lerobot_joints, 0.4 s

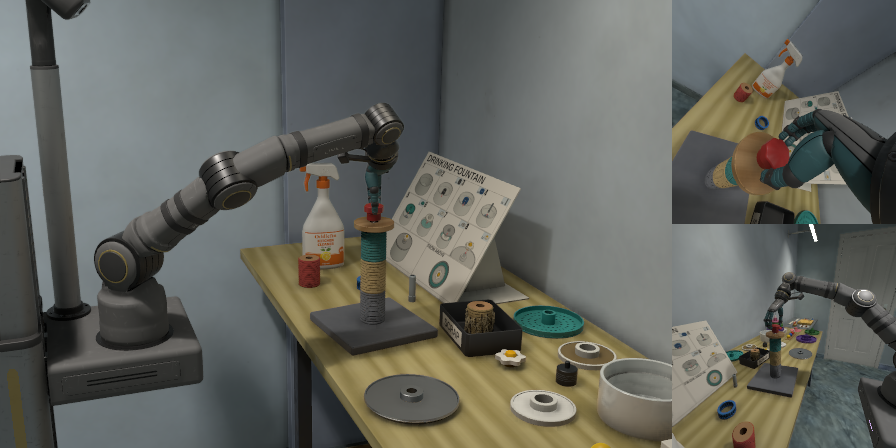R joints 40 48 65 49 -10 85 -64, 563 -4 280, 1 0 -100, 34 94 0, 46, tips 12 10 104, 18 69 105, 4 68 105. Torso joints 512. Base. Camera -48 -1522 722, 31 91 -28, 94 -33 0
{"j1.pos": 40.0, "j2.pos": 48.1, "j3.pos": 65.0, "j4.pos": 49.1, "j5.pos": -10.4, "j6.pos": 84.7, "j7.pos": -63.9, "grip.pos": 57, "thumb_x.pos": 12.4, "thumb_y.pos": 9.6, "thumb_z.pos": 104.4, "index_x.pos": 17.7, "index_y.pos": 68.6, "index_z.pos": 105.1, "middle_x.pos": 3.9, "middle_y.pos": 68.3, "middle_z.pos": 105.1, "t1.pos": 511.6, "forward.pos": 0.0, "left.pos": 0.0, "turn_left.pos": 0.0}

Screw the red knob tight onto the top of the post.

{"j1.pos": 35.9, "j2.pos": 51.5, "j3.pos": 64.6, "j4.pos": 42.1, "j5.pos": -11.5, "j6.pos": 91.1, "j7.pos": -68.6, "grip.pos": 57, "thumb_x.pos": 11.8, "thumb_y.pos": 9.2, "thumb_z.pos": 104.3, "index_x.pos": 17.6, "index_y.pos": 67.9, "index_z.pos": 105.1, "middle_x.pos": 3.9, "middle_y.pos": 68.2, "middle_z.pos": 105.1, "t1.pos": 511.6, "forward.pos": 0.1, "left.pos": 0.0, "turn_left.pos": 0.0}
